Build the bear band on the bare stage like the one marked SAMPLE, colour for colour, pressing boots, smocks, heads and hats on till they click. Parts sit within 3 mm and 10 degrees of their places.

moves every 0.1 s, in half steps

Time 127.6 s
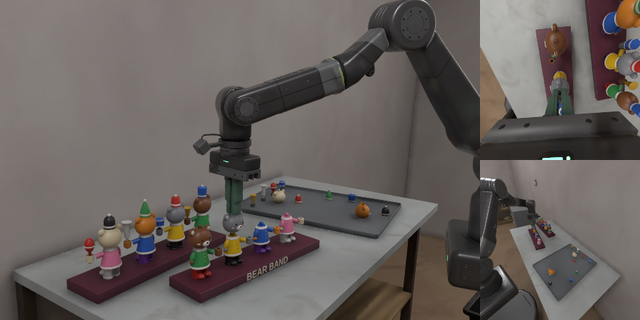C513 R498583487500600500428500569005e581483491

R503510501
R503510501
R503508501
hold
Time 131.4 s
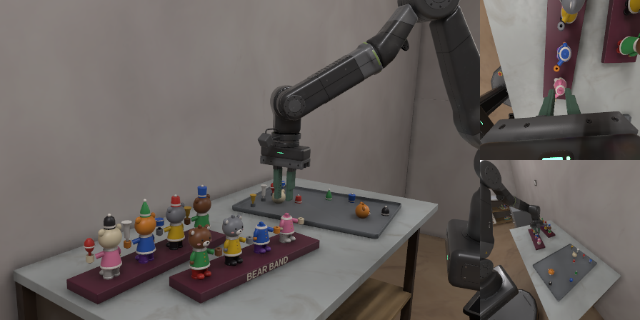C513 R529584519500600500414500552020e600466507

R574512571500484500500
R575514573502484499500
R573514574502484499500
R572512572500482500500
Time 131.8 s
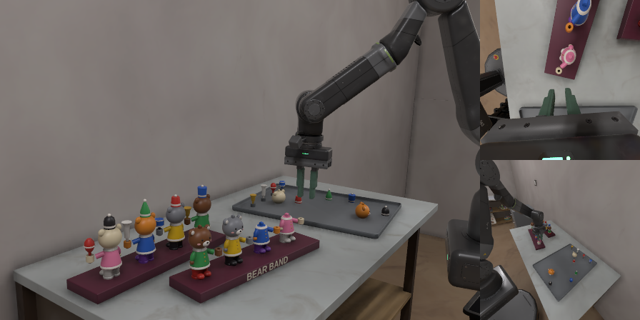C513 R545587536500600500409500540020e606462514

R574512571500482500500
R574514571502484499500
R572514572502484499500
R572514572500484500500
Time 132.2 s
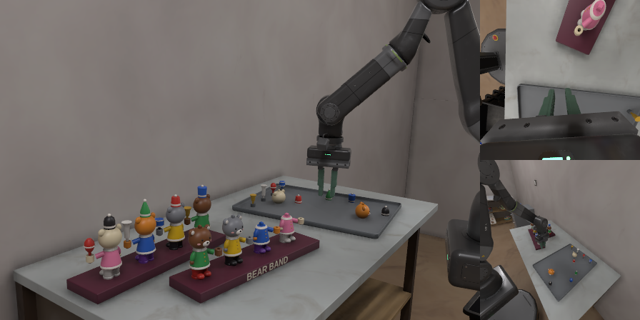C513 R561590552500600500404500528020e612460522

R572512572500484500500
R572512572502486499500
R572514572502486499500
R574514571502486499500
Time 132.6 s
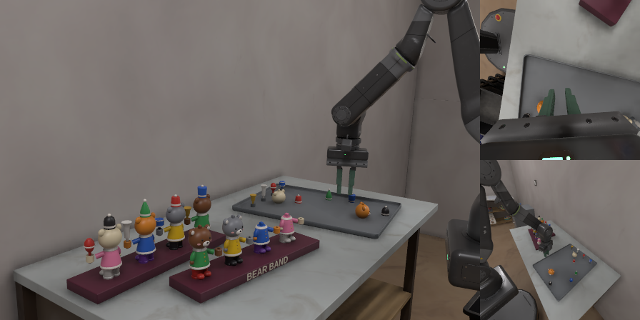C513 R577593568500600500401500516020e616460530

R572514572502486499500
R567518566500488500500
R558520556500490500500
R539522539502494499500
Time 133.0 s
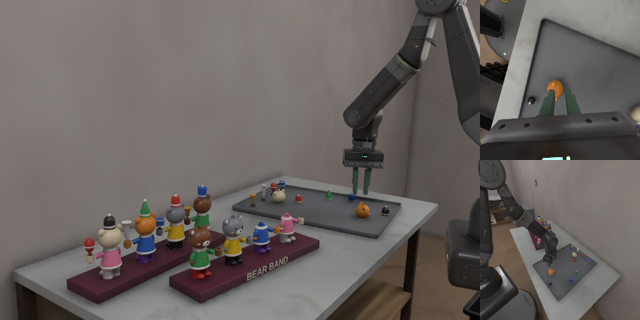C513 R592598583499600499400499507020e619461540

R521520521502496499500
R508512507
hold
hold
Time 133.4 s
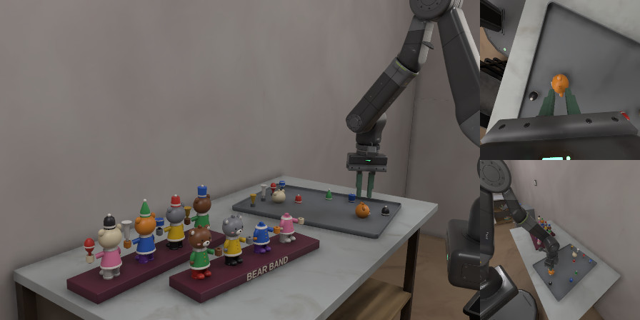C513 R595601586500600500400500505020e618463544

hold
hold
hold
R500500496
hold
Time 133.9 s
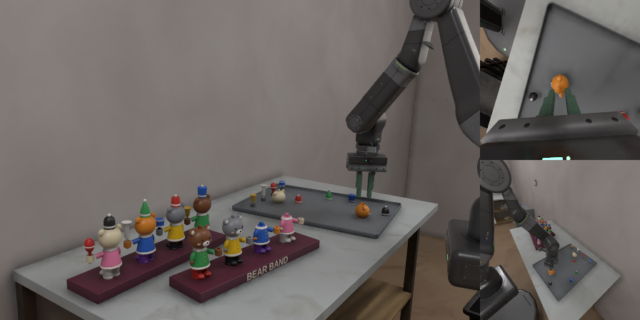C513 R595601585500600500400500505020e618463544

R499498498
hold
hold
R502508499
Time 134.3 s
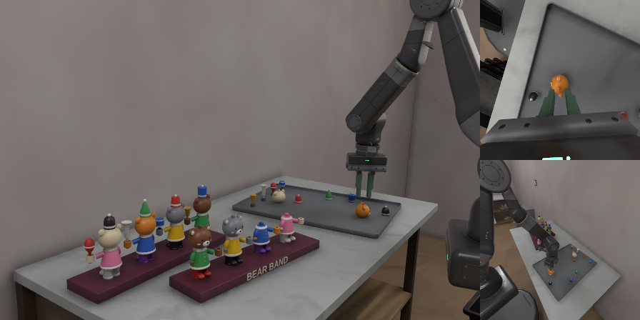C513 R594601585500600500400500505020e618463544

R502518499
R502522499
R501522497
R501516497
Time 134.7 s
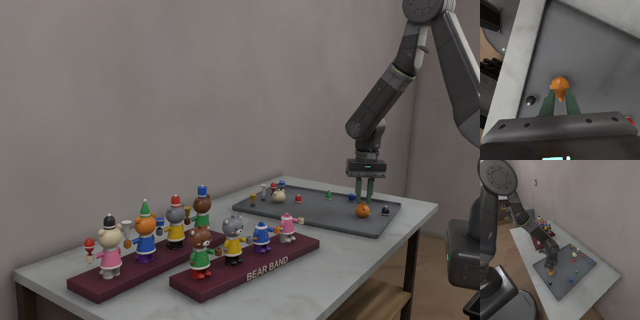C513 R594606585500600500400500505020e615465546

R502508499
R502504499
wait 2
R501498497500500500480
hold
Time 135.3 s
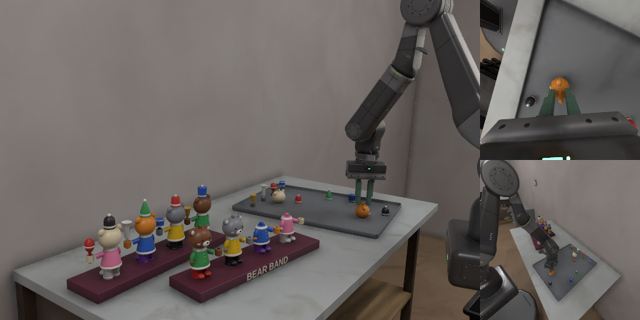C513 R594607585500600500400500505020e614466547

hold
hold
hold
hold
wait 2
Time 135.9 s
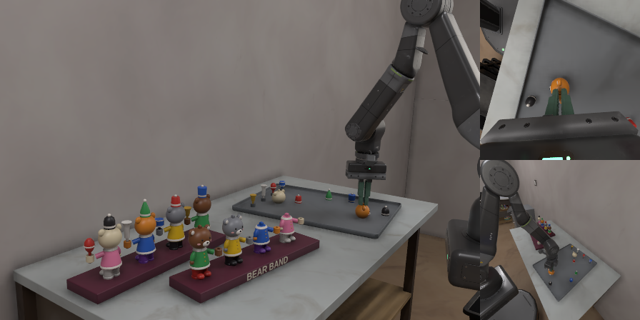C513 R594607585500600500400500505005e614466547

R496480495500502500500
R487460486500506500500
R467452463500510500500
R445454440500512500500
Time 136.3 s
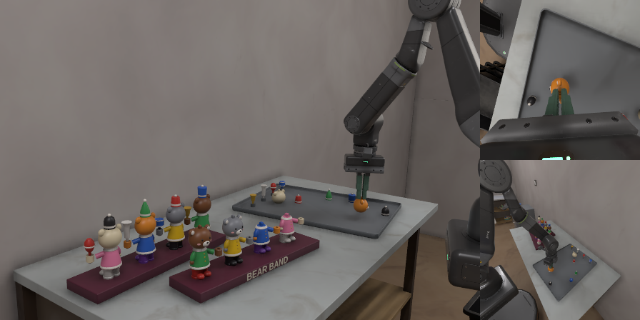C513 R591600581500600500400500510005e617462541

R432462428500514500500
R430470427500516500500
R428474428500516500500
R429474425498518501500
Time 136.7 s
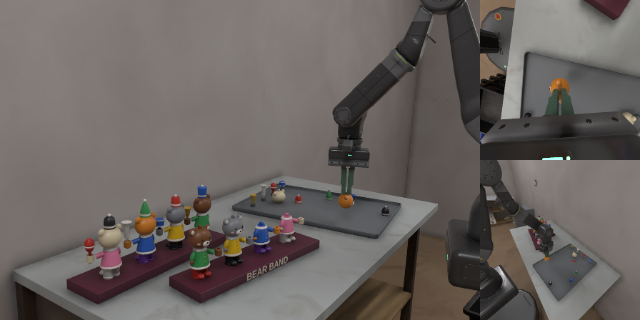C513 R575593566501600501402501521005e615459529

R429474425499520503500
R429474425499520503500
R427474426498518501500
R428474428500518500500
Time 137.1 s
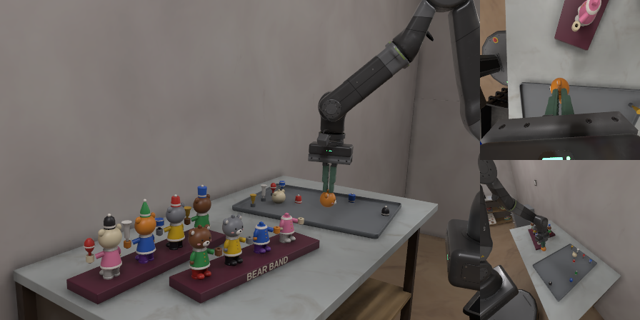C513 R559587549500600500407500536005e613459520

R430474427500520500500
R429474425498520501500
R430474427498520501500
R430472427498518501500
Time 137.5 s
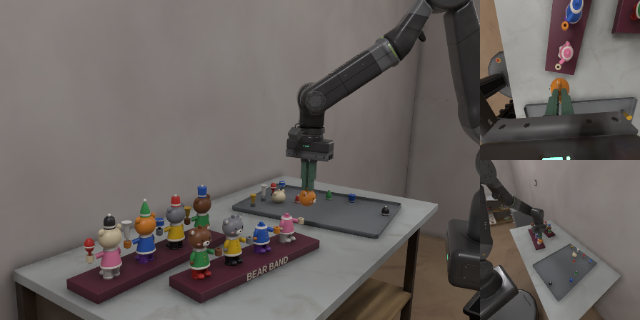C513 R542581533500600500413500550005e608461512

R430474427498518501500
R430474427500518500500
R430480427500518500500
R430486427499516503500
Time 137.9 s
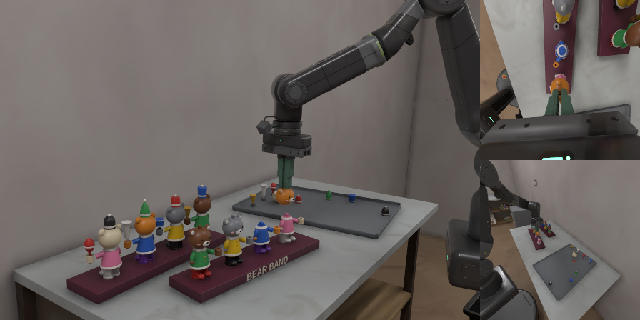C513 R526576516501600501421500561005e601465505

R436504435499514503500
R447520445500512500500
R468530465500508500500
R487528486498504501500
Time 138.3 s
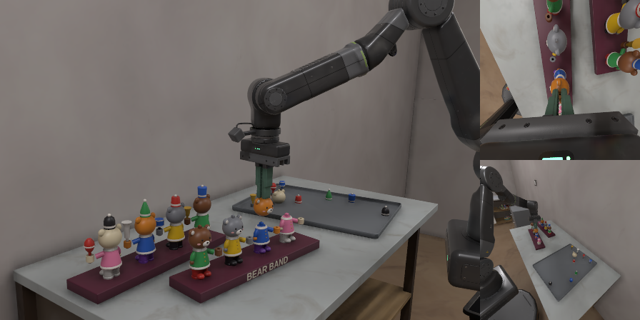C513 R514580504501600501427500568005e592472500

R499516498
hold
hold
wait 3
R504496503
